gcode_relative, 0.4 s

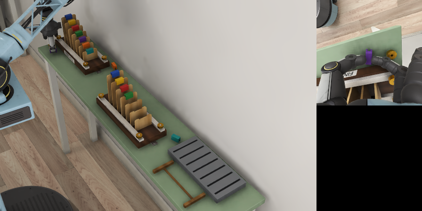R 485 616 21, 0 0 -100, 27 96 0, 11, tips 0 -19 159, 30 120 161, 0 15 161, -30 124 157. Base. Camera -60 -1420 1284, 40 66 -63, 86 -51 0

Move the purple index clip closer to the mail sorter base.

G91 G1 X0.1 Y0.2 Z3.3 A0.0 B0.0 C0.0 S0.0
M100 (thumb) 0.0 7.3 -5.0
M100 (index) 0.0 -6.7 6.1
M100 (middle) 0.0 -10.8 -6.4
M100 (ring) 0.0 -9.2 7.6
